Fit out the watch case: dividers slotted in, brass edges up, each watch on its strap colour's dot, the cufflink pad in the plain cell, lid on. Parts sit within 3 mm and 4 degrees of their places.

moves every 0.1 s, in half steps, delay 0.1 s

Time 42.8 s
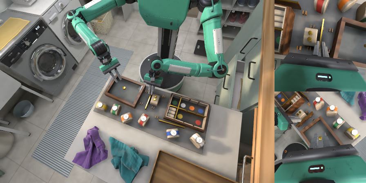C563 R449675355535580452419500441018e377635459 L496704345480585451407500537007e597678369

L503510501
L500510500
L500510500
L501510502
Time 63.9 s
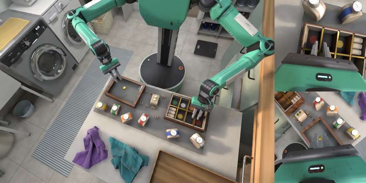C563 R449675355535580452419500441018e377635459 L562709303479583448407499537017e650656385

L488444496500502500533
L467440482500506500500
L444444466500510500500
L428460454500514500500
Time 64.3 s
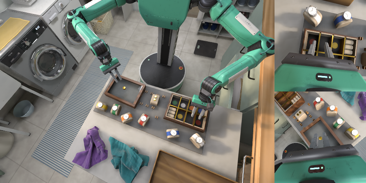C563 R449675355535580452419500441018e377635459 L559699302478583449408499539041e649655382

L420476449498516501500
L417490447498516501500
L418496449498514501500
L424500454500514500500
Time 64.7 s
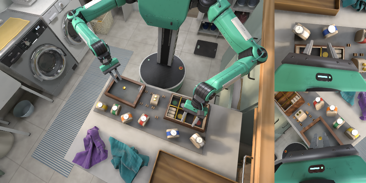C563 R449675355535580452419500441018e377635459 L544693291472583451413499549050e634658372

L432504459498514501500
L446506465498510501500
L460508475497508499500
L476508485
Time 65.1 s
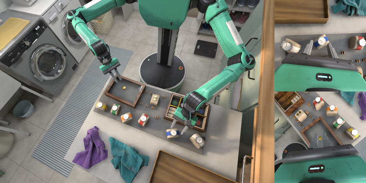C563 R449675355535580452419500441018e377635459 L529694282468583454418499557050e619660365

L487508494500502500500
hold
hold
hold
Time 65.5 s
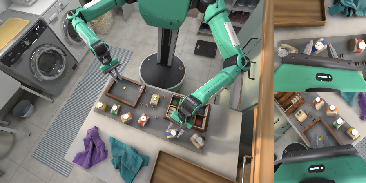C563 R449675355535580452419500441018e377635459 L525696279467583454419500559050e615660364

hold
hold
L503498501
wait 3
L501506504498500501500
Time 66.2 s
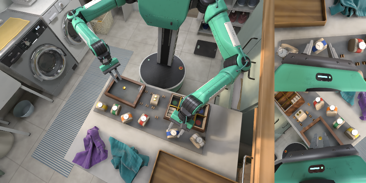C563 R449675355535580452419500441018e377635459 L526696279467583454419500558050e615660364

L501514504
L503522501
L501524502
L501522502
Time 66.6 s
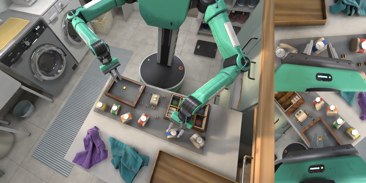C563 R449675355535580452419500441018e377635459 L526700279467582454419500558050e616661365

L501512502
L501504502
hold
hold
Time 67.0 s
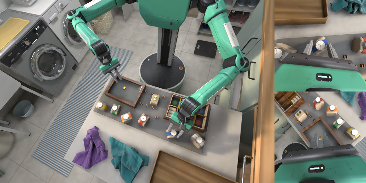C563 R449675355535580452419500441018e377635459 L526702279467582454419500558050e615663365

L501498502500500500477
hold
hold
hold
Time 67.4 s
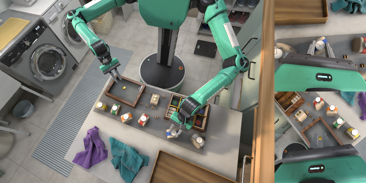C563 R449675355535580452419500441018e377635459 L526702279467582454419500558034e615663365

hold
L501498502500500500493
L501498502500500500504
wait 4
L501488502
L501476502
L503456503500498500500
L509442508500494500500
L525434519500484500500
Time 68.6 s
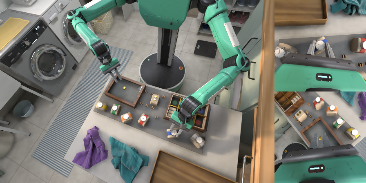C563 R449675355535580452419500441018e377635459 L526698279467582454419500558034e616661365

L542438532500472500500
L555456539498466501500
L557476540500464500500
L557490540500462500500e537494515
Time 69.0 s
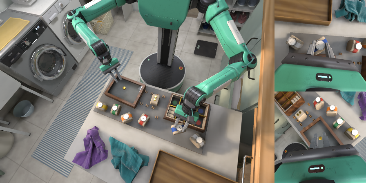C563 R449675355535580452419500441018e377635459 L534687285475582448410500543034e623658366

L556496541500462500500
L558498542500464500500
L558498542500464500500
L559500544502462499500
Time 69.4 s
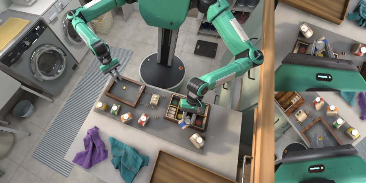C563 R449675355535580452419500441018e377635459 L546686293489582444402500518034e631657370

L557500544502462499500
L557498544500464500500
L558498542499464498500
L559498544499462498500
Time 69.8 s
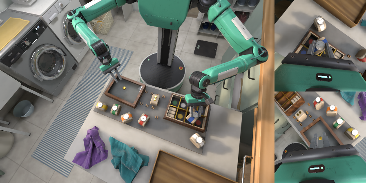C563 R449675355535580452419500441018e377635459 L558686301504582443400499492034e637657374

L557500544502462499500
L552502542502466499500
L546504537500470500500
L538508532500476500500
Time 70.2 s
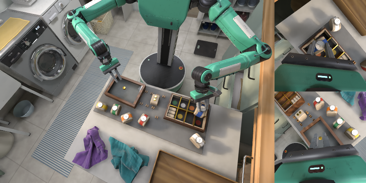C563 R449675355535580452419500441018e377635459 L569687310519583447406500466034e642656378

L529514524500482500500
L517514513500490500500
L506512506
hold
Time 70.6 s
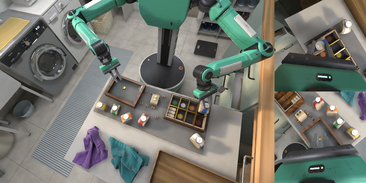C563 R449675355535580452419500441018e377635459 L576689315526582450411500454034e646657380

L499502503
hold
hold
hold
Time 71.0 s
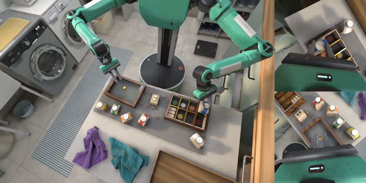C563 R449675355535580452419500441018e377635459 L576691315526583450411500454034e646657381

hold
L499496503500498500500
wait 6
L499498503
L499500503499502498500
L501504502
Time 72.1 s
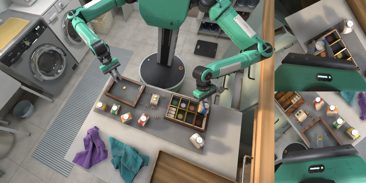C563 R449675355535580452419500441018e377635459 L576690315526583450412500453034e645657380

L501508502
L501508502
L501508502
L501508502
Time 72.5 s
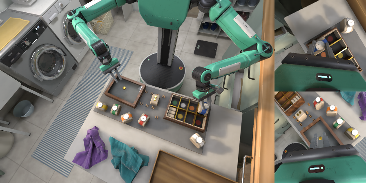C563 R449675355535580452419500441018e377635459 L576692315527582450411501454034e645658381

L501510502
L499510503
L499510503
L499510504
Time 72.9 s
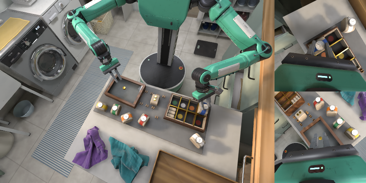C563 R449675355535580452419500441018e377635459 L576695315527582450411501454034e645659381

L501510504
L501508502
L501508502
L499510503
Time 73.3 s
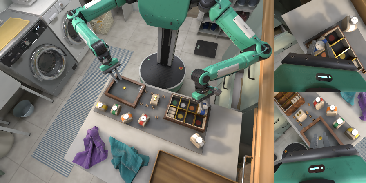C563 R449675355535580452419500441018e377635459 L576697315527582450411500454034e645659381

L501510502
L501510502
L501510502
L499508503
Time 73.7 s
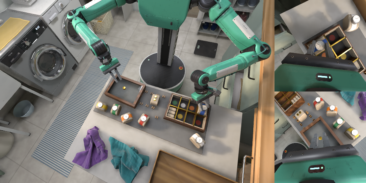C563 R449675355535580452419500441018e377635459 L576700315527582450411500454034e645660382

hold
hold
hold
L501498502500500500510
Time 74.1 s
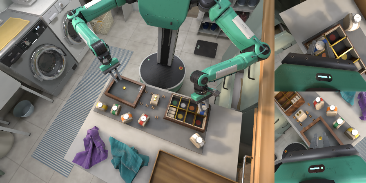C563 R449675355535580452419500441018e377635459 L576701315527582450411501454034e645661382

L501498502500500500509
hold
hold
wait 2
L501484502
